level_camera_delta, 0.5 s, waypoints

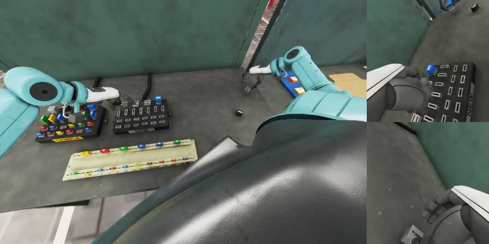R 371 471 553, -3 100 1, -72 -3 70, 36, tips 15 22 125, 24 72 126, 7 73 126. L -245 373 285, 0 100 0, -54 0 -84, 0, tips 33 -78 95, 29 -110 121, 6 -40 64. Base. Camera 529, 0 84 54, 100 0 0

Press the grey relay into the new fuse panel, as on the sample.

R509506501500498499500t500500500i499500500m500500500 L500500500t500500500i500500500m500500500 B500500500
